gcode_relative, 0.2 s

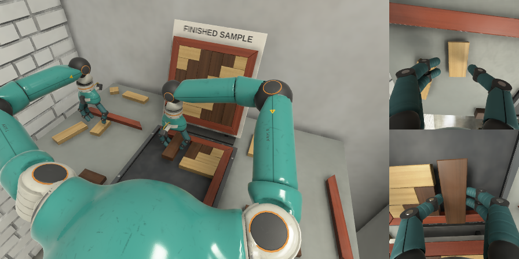R 454 55 57, 1 1 -100, 17 98 1, 39, tips 0 -28 145, 12 28 146, -12 28 146. L 528 420 54, -1 0 -100, -14 -99 0, 52, tips 0 35 146, 12 -34 147, -12 -34 147. Base. Camera -137 -122 680, 74 13 -66, 20 -98 3

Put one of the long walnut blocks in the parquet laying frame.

T1 G91 G1 X-0.1 Y0.0 Z-2.1 A-0.3 B0.3 C-0.1 S24.2
T2 G91 G1 X-0.4 Y-1.9 Z-1.2 A0.0 B0.0 C0.5 S52.8
